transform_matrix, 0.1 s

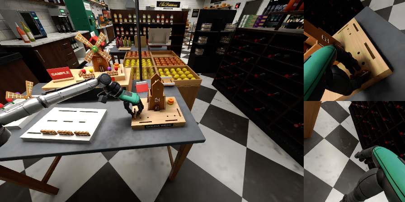R 278 -487 293, 1 0 -100, 78 -62 1, 96, tips 15 -12 123, 21 106 124, 4 106 125, -13 107 122, -28 104 102. L 551 49 55, -1 -8 -100, 0 100 -8, 16, tips 15 -32 124, 24 -62 125, 7 -63 126, -10 -41 65, -21 -39 58. Base. Head -4 30. Camera 163 -7 450, 77 -7 -63, -8 -100 1
right matrix: 0.623 0.782 0.006 0.278 0.782 -0.623 -0.002 -0.487 0.002 0.006 -1.000 0.293; gripper: 0.096; thumb: 0.015 -0.012 0.123; index: 0.021 0.106 0.124; middle: 0.004 0.106 0.125; ring: -0.013 0.107 0.122; little: -0.028 0.104 0.102
left matrix: -1.000 -0.003 -0.009 0.551 -0.003 0.997 -0.079 0.049 0.010 -0.079 -0.997 0.055; gripper: 0.016; thumb: 0.015 -0.032 0.124; index: 0.024 -0.062 0.125; middle: 0.007 -0.063 0.126; ring: -0.010 -0.041 0.065; little: -0.021 -0.039 0.058
base: 0.000 0.000 0.000
head: -0.078 0.517

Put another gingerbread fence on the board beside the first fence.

left matrix: -1.000 -0.004 -0.009 0.551 -0.003 0.997 -0.080 0.048 0.010 -0.080 -0.997 0.057; gripper: 0.018; thumb: 0.015 -0.029 0.124; index: 0.024 -0.064 0.125; middle: 0.007 -0.065 0.126; little: -0.021 -0.039 0.059
